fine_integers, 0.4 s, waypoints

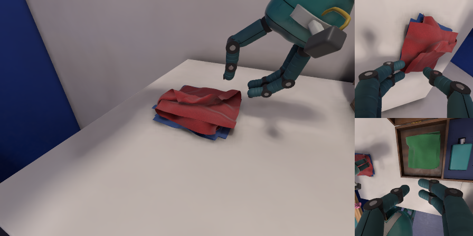R 462 -291 229, 1 31 -95, 0 -95 -31, 15, tips 0 -17 145, 12 16 147, -12 16 146. L 489 57 75, 16 47 -87, -25 87 43, 32, tips 0 25 145, 12 -24 147, -12 -24 147. Base. Head 26 35. Camera 187 38 192, 73 36 -58, 44 -90 0
46181,-29127,22879,-28292,70,-109,1521,0,-1654,14534,1152,1575,14651,-1151,1578,14648,48906,5691,7540,-3118,28262,6887,3239,0,2528,14532,1152,-2428,14677,-1151,-2414,14678,0,0,0,4509,6180

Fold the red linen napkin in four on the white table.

46187,-29143,22864,-28294,72,-107,1520,0,-1682,14544,1152,1501,14660,-1151,1598,14650,47871,5926,10201,-2368,30026,3936,3262,0,2603,14547,1152,-2496,14691,-1151,-2403,14683,-11,0,-1,4509,6178
